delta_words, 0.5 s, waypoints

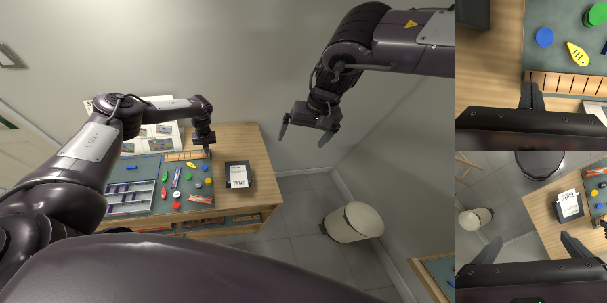R 227 366 322, 0 100 0, -97 0 23, 110. L -113 655 503, 0 100 0, -99 0 -11, 1. Base. Camera 1553, 0 80 60, 100 0 0

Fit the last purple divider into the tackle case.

R right 0 tipaway 0 L left 55 up 26 near 51 tipaway 0 close 1 B500500500
